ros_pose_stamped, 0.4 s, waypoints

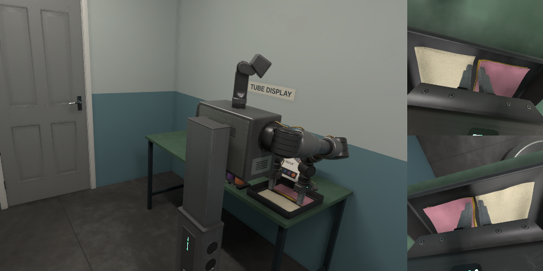R 532 -92 832, 0 0 -100, -100 -1 0, 16. L 529 118 832, 0 0 -100, 100 1 0, 16. Base. Camera -806 -884 1636, 58 76 -30, 81 -59 7
right_pose: {position: {x: 0.5318, y: -0.0916, z: 0.8321}, orientation: {x: -0.711, y: 0.703, z: 0.001, w: 0.000}}
right_gripper: {position: 0.0156}
left_pose: {position: {x: 0.5293, y: 0.1183, z: 0.8316}, orientation: {x: 0.703, y: 0.711, z: 0.002, w: 0.002}}
left_gripper: {position: 0.0164}
base: {forward: 0.0000, left: 0.0000, turn_left: 0.000}

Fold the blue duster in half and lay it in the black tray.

right_pose: {position: {x: 0.5303, y: -0.1047, z: 0.9812}, orientation: {x: -0.707, y: 0.707, z: 0.001, w: 0.001}}
left_pose: {position: {x: 0.5299, y: 0.1045, z: 0.9817}, orientation: {x: 0.706, y: 0.709, z: -0.001, w: -0.002}}
base: {forward: 0.0000, left: 0.0000, turn_left: -0.001}
